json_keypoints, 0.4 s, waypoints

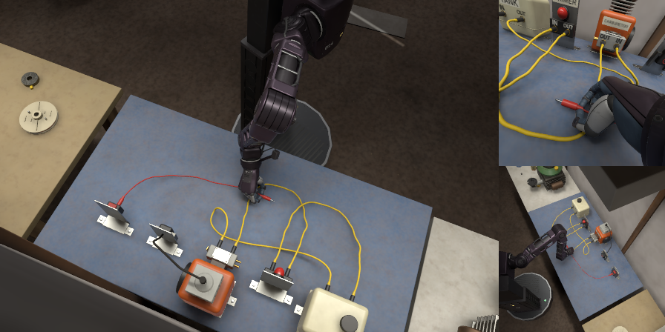R 259 -486 -2, 45 12 -88, 26 -96 0, 0, tips 14 29 90, 16 45 92, 5 37 58, -8 34 52, -18 33 47. Base. Camera 511 -852 1197, -27 32 -91, 73 68 2
{"arm": {"points": [204.6, -500.5, 104.3, 256.2, -475.9, -1.7, 261.5, -495.2, -1.7], "thumb": [14.5, 29.4, 90.5], "index": [15.6, 45.3, 92.2], "middle": [5.4, 36.8, 57.7], "ring": [-7.8, 33.5, 51.8], "little": [-17.9, 33.1, 46.6]}, "base": [0.0, 0.0, 0.000]}

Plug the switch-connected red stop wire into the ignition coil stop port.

{"arm": {"points": [204.6, -500.5, 134.3, 256.2, -475.9, 28.3, 261.5, -495.2, 28.3], "thumb": [14.5, 32.0, 89.4], "index": [15.6, 41.5, 90.0], "middle": [5.3, 36.7, 57.5], "ring": [-8.3, 34.0, 51.3], "little": [-17.7, 33.6, 46.1]}, "base": [0.0, 0.1, 0.000]}
